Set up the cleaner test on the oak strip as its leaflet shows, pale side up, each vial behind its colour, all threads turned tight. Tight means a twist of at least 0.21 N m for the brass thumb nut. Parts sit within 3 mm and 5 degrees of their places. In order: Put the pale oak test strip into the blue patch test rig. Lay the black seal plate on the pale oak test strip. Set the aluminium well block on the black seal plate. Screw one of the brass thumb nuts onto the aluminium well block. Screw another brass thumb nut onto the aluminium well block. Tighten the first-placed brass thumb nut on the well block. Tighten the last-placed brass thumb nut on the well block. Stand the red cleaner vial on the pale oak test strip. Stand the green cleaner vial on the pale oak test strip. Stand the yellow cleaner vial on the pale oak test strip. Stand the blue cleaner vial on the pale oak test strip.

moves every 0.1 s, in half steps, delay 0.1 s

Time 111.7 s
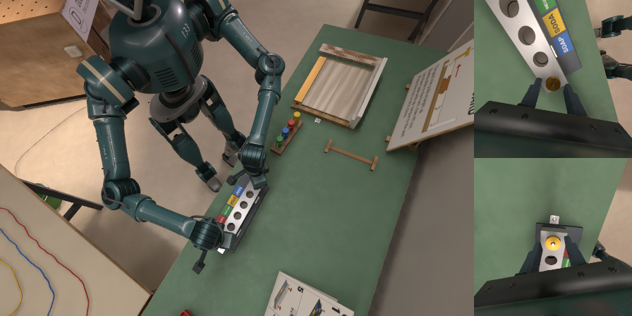C564 R462690267501600500400501498044e392641296 L492686319499600500449500586044e506628393

R502488501501396498500 L500484500498412499500e500508500
R500488500501396498500 L506488506498436499500e508506509
R500490500501394498500 L517492514496466502500e524506523
R500490500499394497500 L536494530491486504500
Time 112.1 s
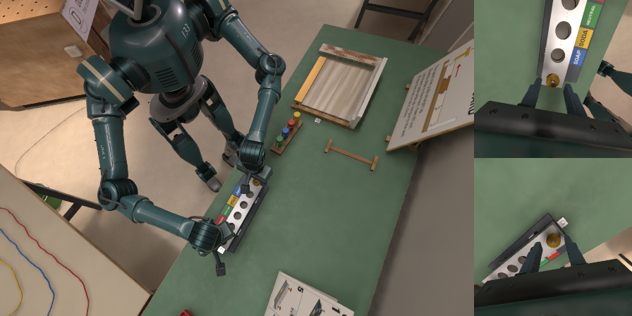C564 R462688267501600501429502429044e392638294 L492683319500600498411501546044e509629395

R500490500498394499500 L555494549485490505500
R500488500500400500500 L570492563482488508500
R501490503500408500500 L578490570481488510500
R504492509501432498500 L581488569481488510500
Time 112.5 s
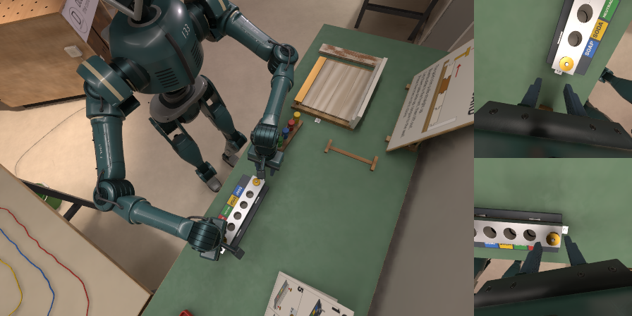C564 R462685267500600501496501400044e392635293 L505681330496599487408501538044e524632414

R513496521503466495500 L579488568480486507500
R525496542502488492500 L581490569480486507500
R539496568502494488500 L582490570480486507500
R549494588504492484500 L582488570480486507500
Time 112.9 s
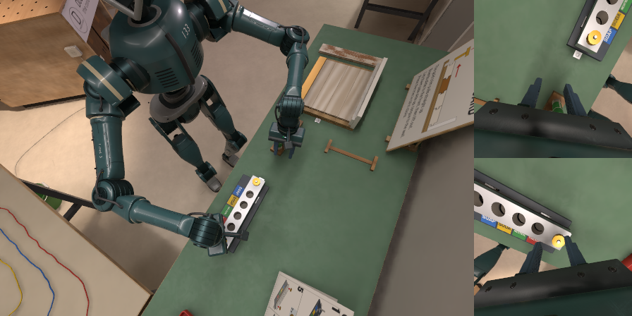C564 R466684274504600502520502402044e392636294 L522679345493596471404501529044e532633438

R556492596505490482500 L581488571478486506500
R556492596505490482500 L581488569479488504500
R559492598505488482500 L582488570479486504500
R558492600506488481500 L582488570479486504500
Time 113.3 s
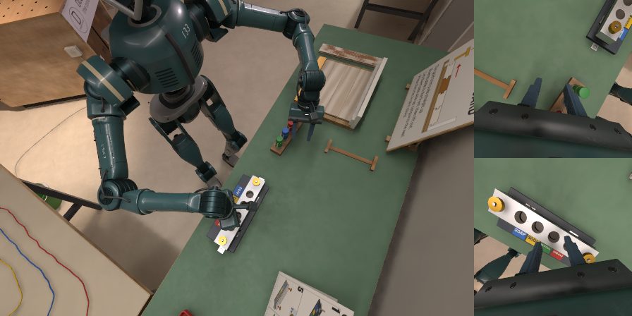C564 R478683294516598507528502404044e395639296 L539676359493589456402502519044e533633461

R557492599506490481500 L584488571479486504500
R555492598505490482500 L582488567480486503500
R558492600507488483500 L580488566480486503500
R557494599507488483500 L565492555483490502500
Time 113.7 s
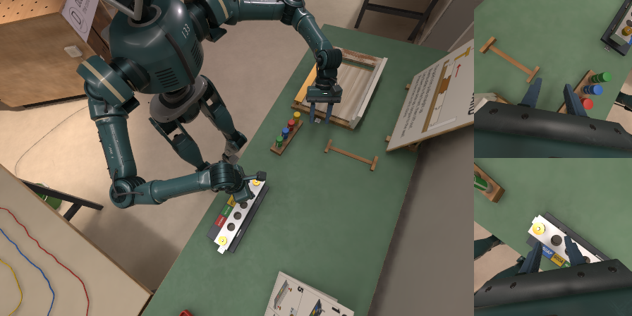C564 R490681315529595513536502407044e402644299 L556673374496581442400501509044e530630477

R556492601508490482500e541528530 L549494539487492502500
R556492601508490482500 L527496522493496501500
R557492599508490482500 L511498509
R556492601508488482500
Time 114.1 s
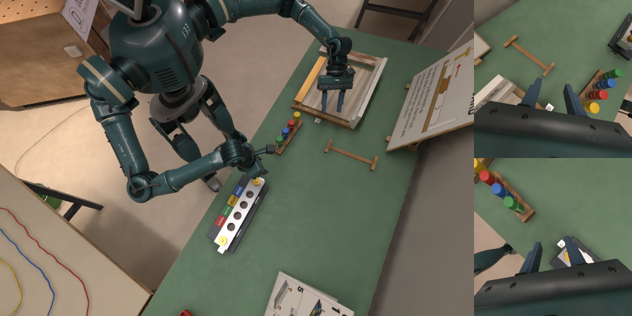C564 R501679337539590521543502410044e411649306 L565672381498576435400501504044e528629482

R557490599510488483500
R557490599509490484500
R556492601509490484500
R552490599508490482500
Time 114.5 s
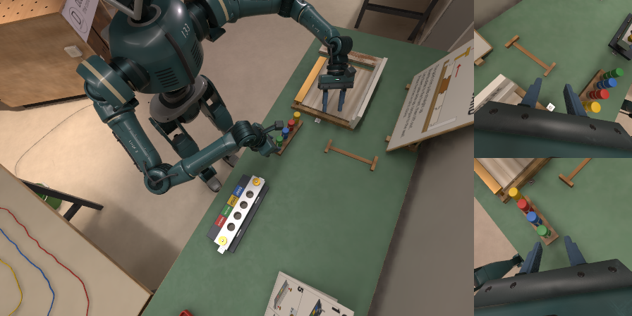C564 R513677358547583530551502414044e422652314 L565672381498576435400501504044e528629482

R551490593508490482500
R542492577508492486500
R530496556505494491500
R518498533503496495500
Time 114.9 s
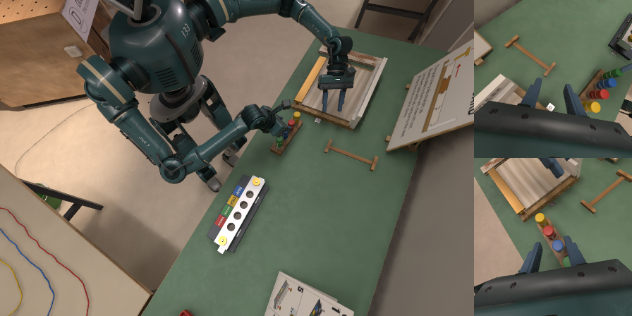C564 R523675376554575538557501418044e429654322 L565672381498576435400501504044e528629482

R506498513
hold
R500500500
hold
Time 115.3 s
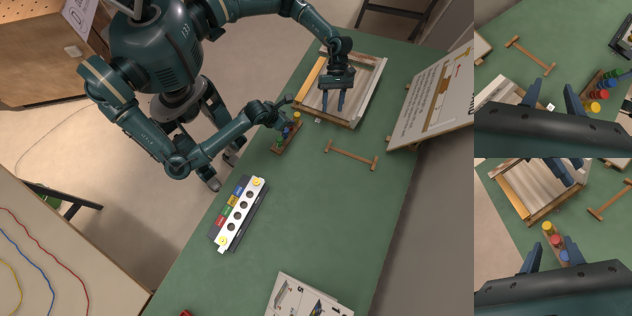C564 R524675379554574539558501418044e430654323 L565672381498576435400501504044e528629482

R507504504
R516510509
R524522514498498499500
R528534516
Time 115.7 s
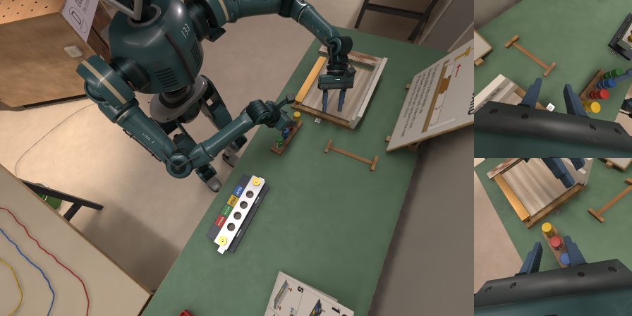C564 R527677381554574539558500419044e432654326 L565672381498576435400501504044e528629482

R523544513
R512548507
R503542499
R499534497
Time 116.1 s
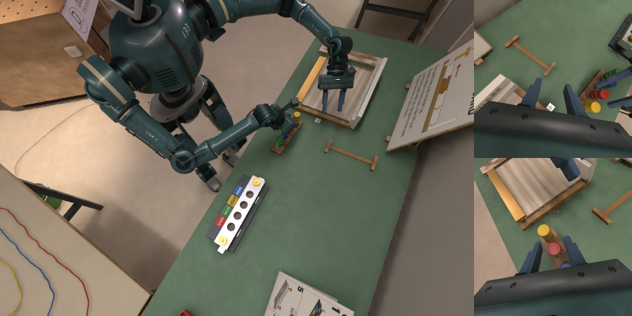C564 R530686382554574539558500419044e433656329 L565672381498576435400501504044e528629482

R498522499
R500510500
hold
hold
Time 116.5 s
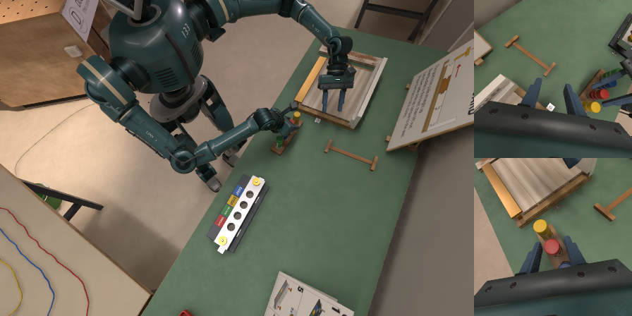C564 R530689382554574539558500419044e432657330 L565672381498576435400501504044e528629482

hold
R500500500500500500472
hold
hold
hold
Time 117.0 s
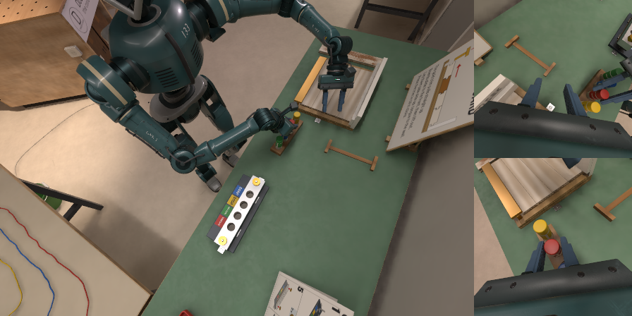C564 R530689382554574539558500419026e432657330 L565672381498576435400501504044e528629482

hold
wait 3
R500490500
R500478500e502498501
R500460500
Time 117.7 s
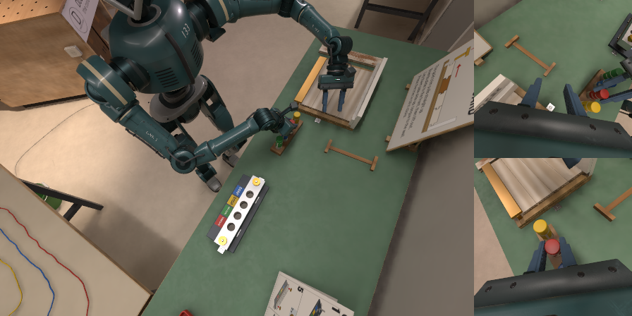C564 R530688382554574539558500419025e432657330 L565672381498576435400501504044e528629482

R499448502
R500438500
R499434497
R495434488500502500500
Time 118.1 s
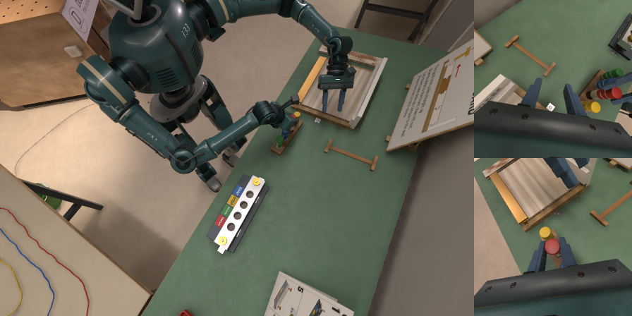C564 R530677382554574539558500419025e435652328 L565672381498576435400501504044e528629482

R488436477500506500500
R477444459500514500500
R470450444500518500500
R461462427500522500500
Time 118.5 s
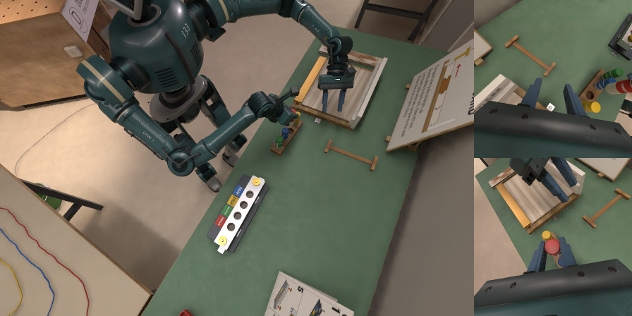C564 R527664376557574535552500415025e432649321 L565672381498576435400501504044e528629482

R453474416500526500500
R448486409500528500500e440512456
R445492402499530502500
R443496398499532502500
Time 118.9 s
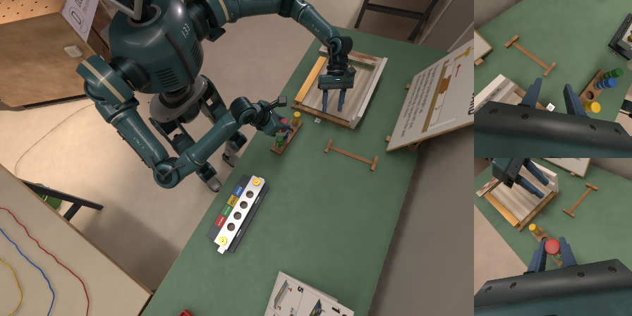C564 R517659358563574524535500406025e420650311 L565672381498576435400501504044e528629482

R442498400500532500500
R441500397500532500500
R441500397500532500500
R443500398499532502500
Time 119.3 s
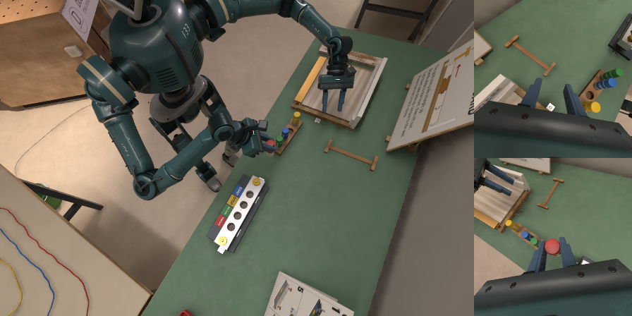C564 R504658336567574509512500401025e403650304 L565672381498576435400501504044e528629482

R441500397499532502500
R439498396500532500500
R438500398500532500500
R440500399500532500500
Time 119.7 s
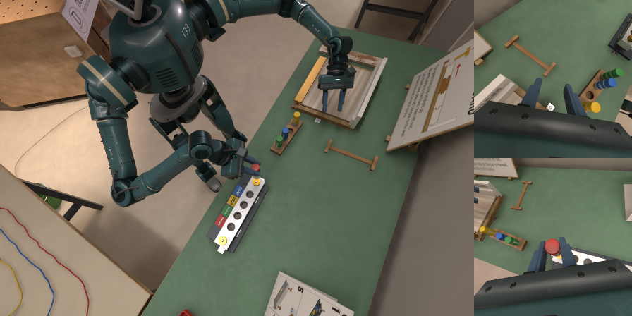C564 R492658314567574493489500401025e387648299 L565672381498576435400501504044e528629482

R442500400497532501500
R442504403497532501500
R443508406500532500500
R447520415500528500500
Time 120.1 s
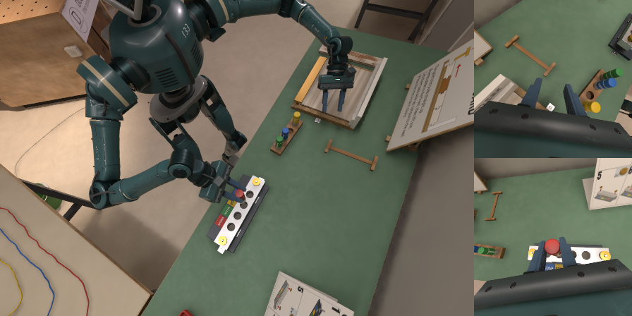C564 R480659294563574477467500406025e374645298 L565672381498576435400501504044e528629482

R453532425500522500500
R468546447500516500500
R480554466500512500500
R490548485
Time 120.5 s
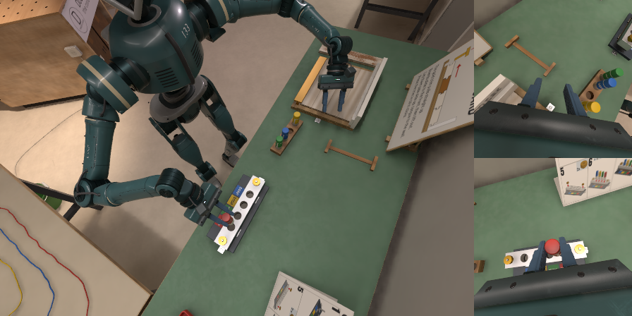C564 R471667280559574469453500412025e365645299 L565672381498576435400501504044e528629482

R496536495
R500518500
R502506501
hold
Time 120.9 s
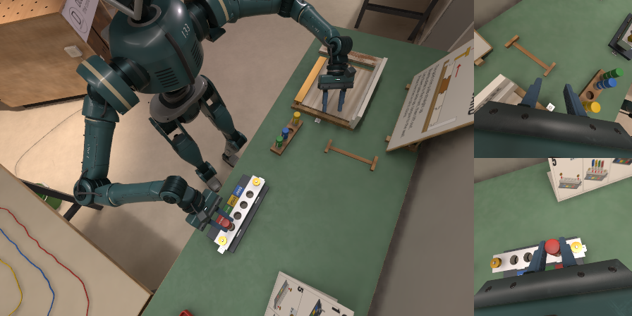C564 R471673278559574468452500413025e364647300 L565672381498576435400501504044e528629482

hold
R500502500
R502506501499500502500
R502510501
R502512501
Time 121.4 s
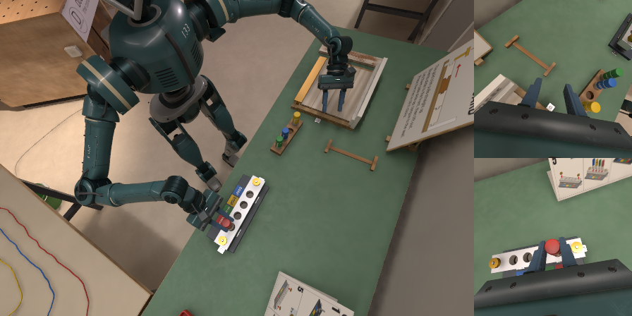C564 R471674279558575467452500413025e365647301 L565672381498576435400501504044e528629482

R500512500
R500512500
R502512501
R502512501
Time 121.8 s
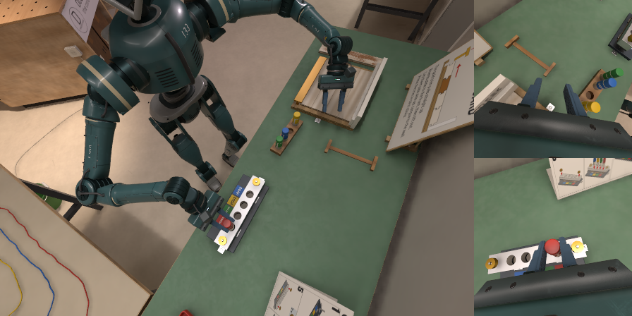C564 R471677279558575467452500413025e365648301 L565672381498576435400501504044e528629482

R500510500
R498510499
R500512500
R500512500
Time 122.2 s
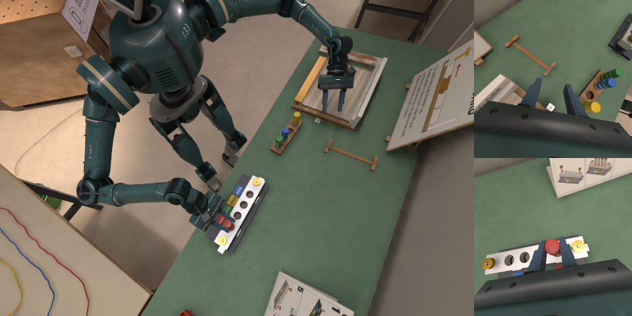C564 R471679279558575467452500412025e365649302 L565672381498576435400501504044e528629482

R500512500
R498512499
R500512500
R500510500
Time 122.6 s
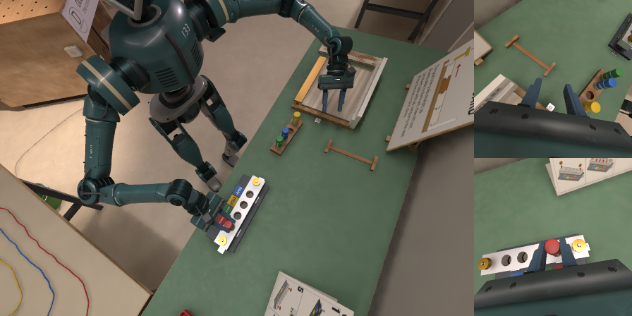C564 R471682279558575467452500413025e364650302 L565672381498576435400501504044e528629482

R499510502
R499512502
R500512500
R500512500
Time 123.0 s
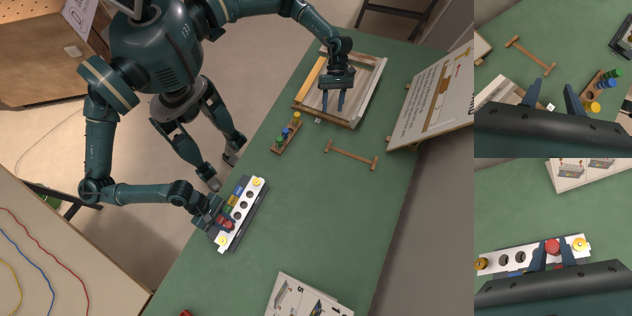C564 R471684279558574467451500413025e364650303 L565672381498576435400501504044e528629482

hold
R500500500500500500500
hold
hold
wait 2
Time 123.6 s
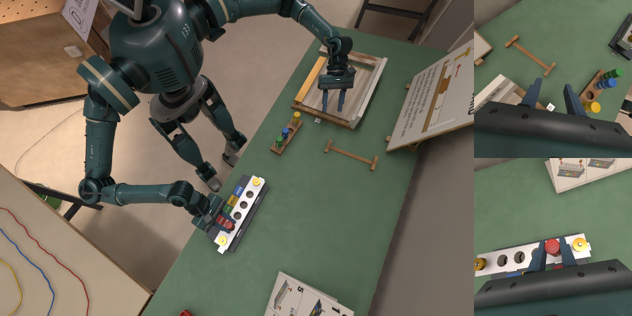C564 R471684279558574467452499413025e364651303 L565672381498576435400501504044e528629482

hold
R500500500500500500518
hold
hold
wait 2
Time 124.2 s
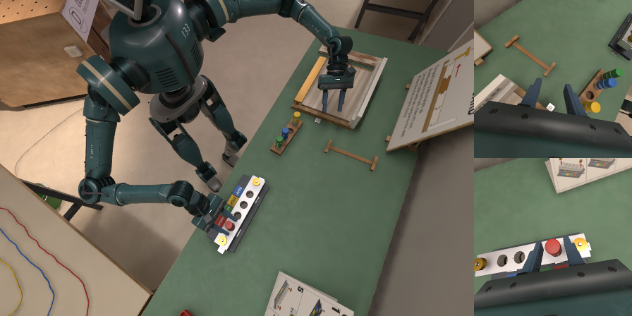C564 R471684279558574467452499413043e364651303 L565672381498576435400501504044e528629482

R500490500 L489500496500502500500
R498474499 L474502490
R489458487500506500500 L446504481500506500500
R476452470499512502500 L421504473500510500500
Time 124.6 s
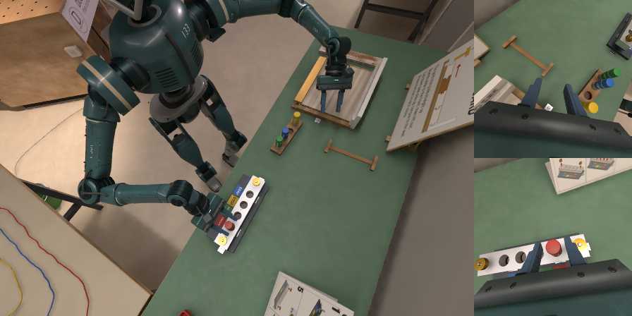C564 R471681278558574467451499413043e364649302 L562672380497576435400501505044e528629482

R461466448501520503500 L404504466502512501500
R444488429502528501500 L397504462502512501500
R435510420502532501500 L395504461500512500500
R431520415502534501500 L393504462499512502500
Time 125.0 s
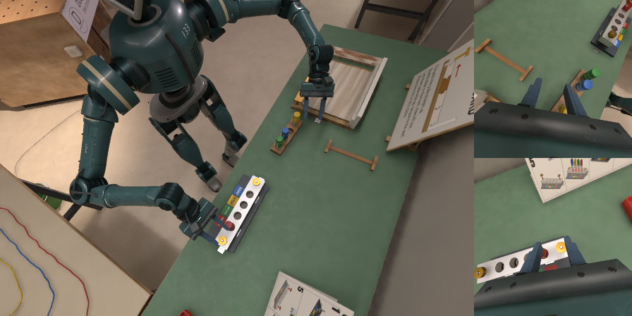C564 R461676266551575458438499422043e358644301 L542673373492577437401501514044e528631480

R434522419502532501500 L394504463501512503500
R437522421502530501500 L402504465502512501500
R447518435501526503500 L420504471500510500500
R463512456501518503500 L445502480500508500500
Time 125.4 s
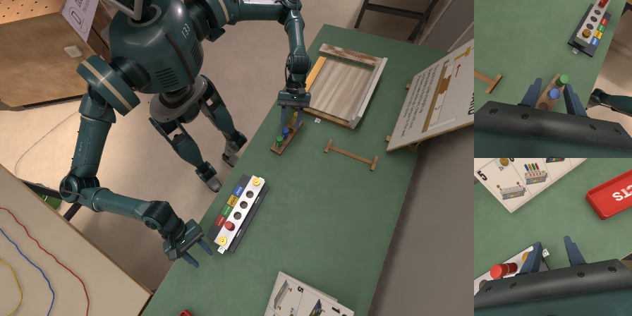C564 R448681249540576449422500438043e355642302 L520674365486577438402500522044e529636474

R481506477500510500500 L470502492
R493502492500504500500
L498500499
hold
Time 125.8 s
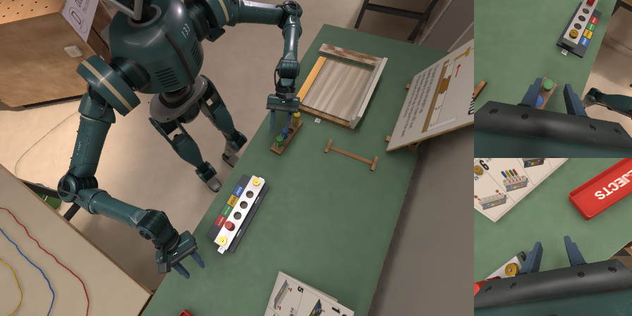C564 R444682245536577447418500443043e354642302 L515675363485578439403500524044e529637472

hold
hold
L500508491
L504518481
L503532479500502500500
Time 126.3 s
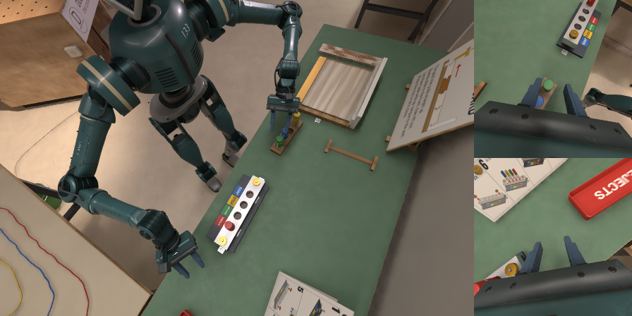C564 R444682245536577447418500443043e354642302 L515676362485578439403500524044e529638470

L503540483
L500544491e497512489
L499544497
L500534500
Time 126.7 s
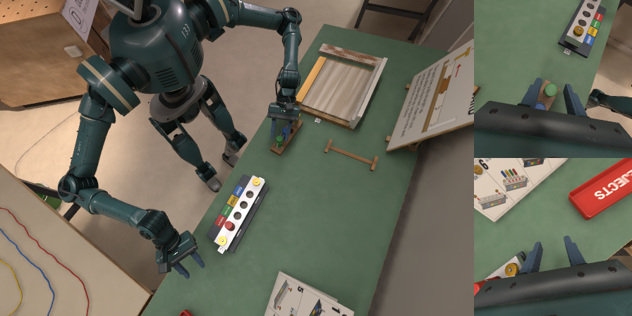C564 R444682245536577447418500443043e354642302 L516684359484578439403500525044e528641468

L497526501
L500514500
hold
hold
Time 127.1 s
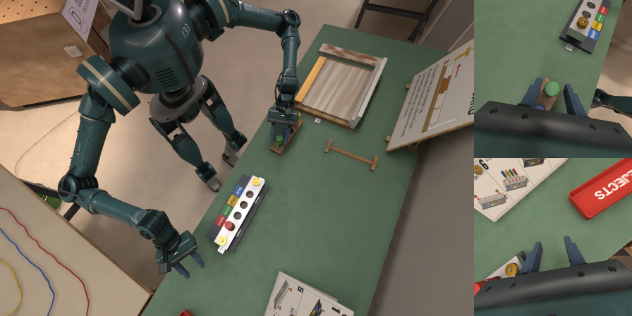C564 R444682245536577447418500443043e354642302 L515689359484577439403500525044e528642468

hold
L500500500500500500472
hold
hold
hold
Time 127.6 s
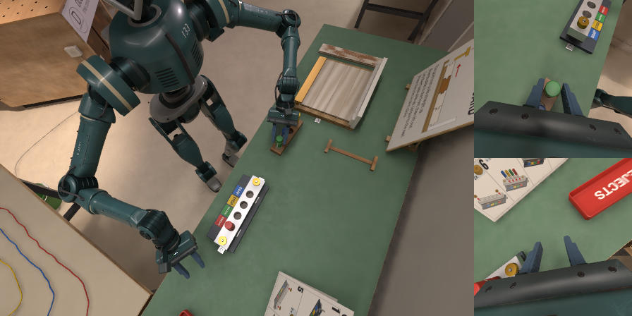C564 R444682245536577447418500443043e354642302 L515689359484577439403500525027e528642468

hold
hold
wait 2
L500490500
L500478500
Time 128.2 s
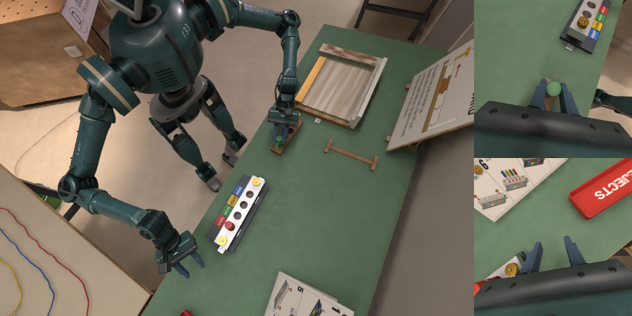C564 R444682245536577447418500443043e354642302 L515688359484578439403500525025e528642468

L503460499
L501450498
L497440494
L493438484
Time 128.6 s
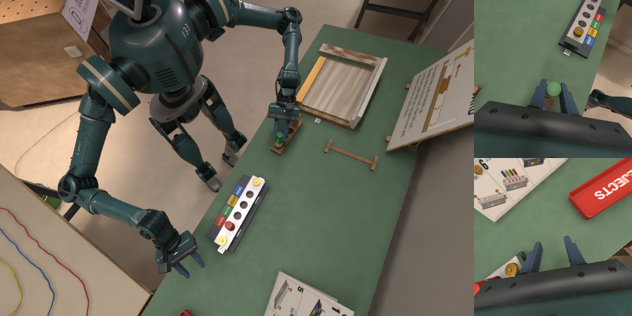C564 R444682245536577447418500443043e354642302 L515678359485578439403500525025e529639467

L484440468500498500500
L475452451
L462464433500498500500
L456476420499498502500
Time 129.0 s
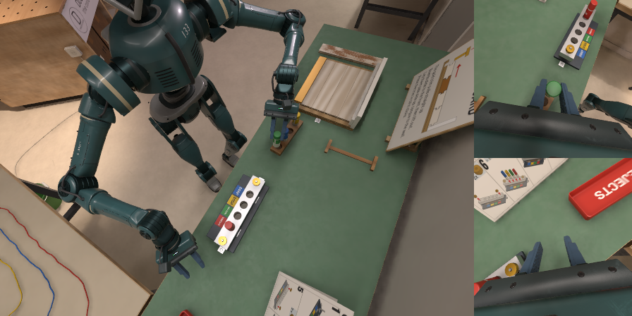C564 R444682245536577447418499443043e354642302 L510668349485578439403500524025e531638456

L451486408499496502500e495506396
L449492404500496500500
L447496403500496500500
L445498402498496499500
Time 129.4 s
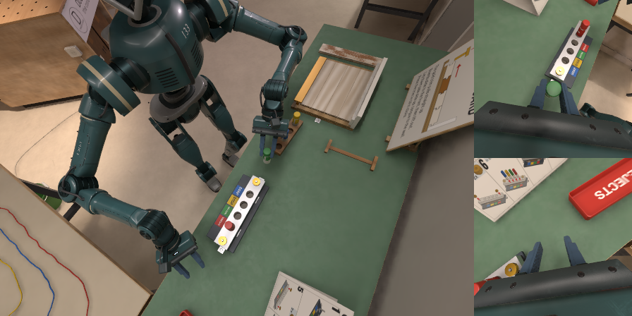C564 R444682245536577447418499443043e354642302 L499666329486578439402499521025e529640433

L446498400498496499500
L448498401500496500500
L448498401500496500500
L447500403498496499500
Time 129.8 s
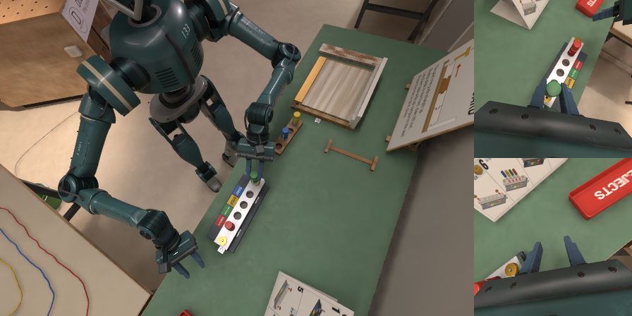C564 R444682245536577447418499443043e354642302 L488665308487578439402499519025e519639411

L449502407
L452508411498496499500
L460518424
L468528443
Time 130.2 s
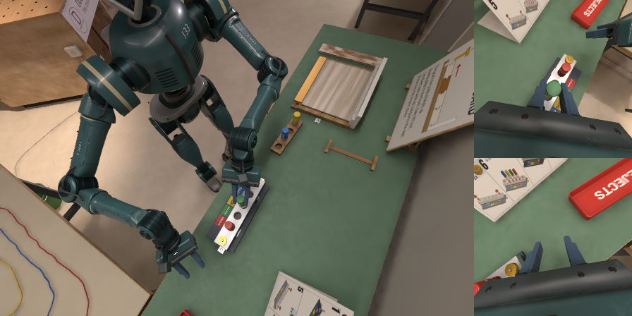C564 R444682245536577447418499443043e354642302 L478667290489578438401499516025e506636395

L484530468
L495528485
L500518496
hold
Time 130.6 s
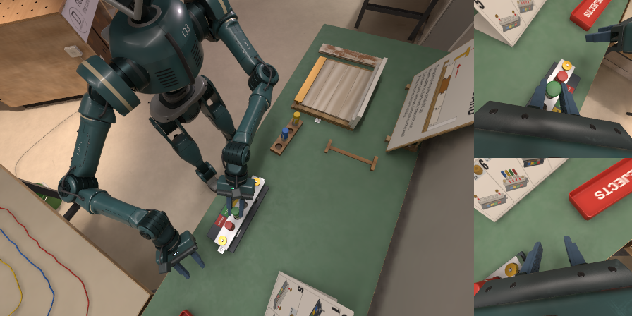C564 R444682245536577447418500443043e354642302 L475672285489577438401499516025e501637392

hold
hold
L499504502
L496508502
L495510502
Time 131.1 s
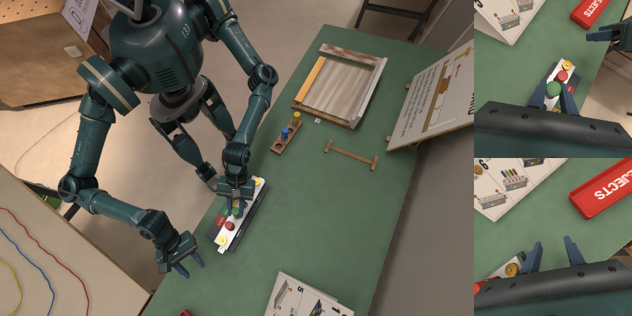C564 R444682245536577447418500443043e354642302 L475673285489577438401500516025e501638392

L496510502
L496512502
L496512502
L497510501
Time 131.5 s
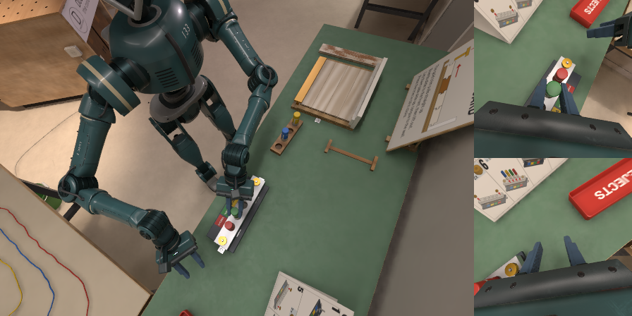C564 R444682245536577447418500443043e354642302 L474676286489578438401500516025e500639392

L499510502
L500512500
L500512500
L500512500
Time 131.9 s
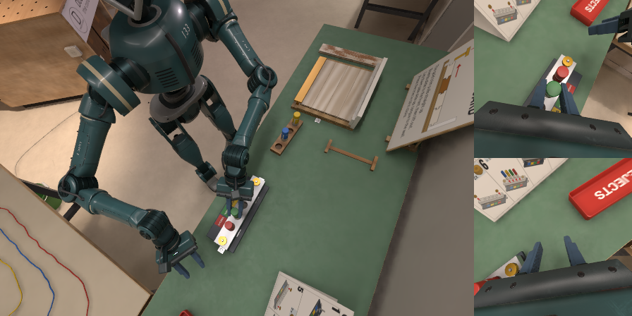C564 R444682245536577447418500443043e354642302 L474678286489577438401500516025e500640393

L500512500
L500512500
L499512502
L499512502
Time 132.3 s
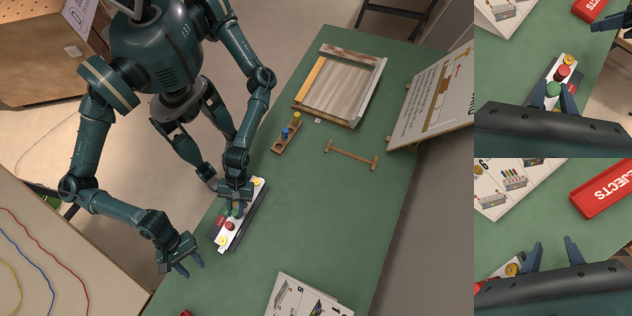C564 R444682245536577447418500443043e354642302 L474681286489577438401500516025e499641393

L500510500
L500510500
L500512500
L500512500
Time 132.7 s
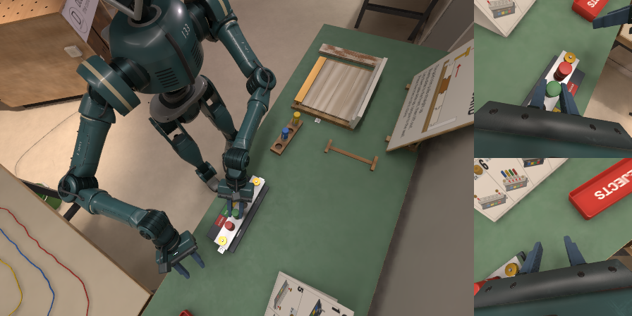C564 R444682245536577447418500443043e354642302 L474683286489577438401500516025e499642393

L500510500
L500510500
L500500500
hold
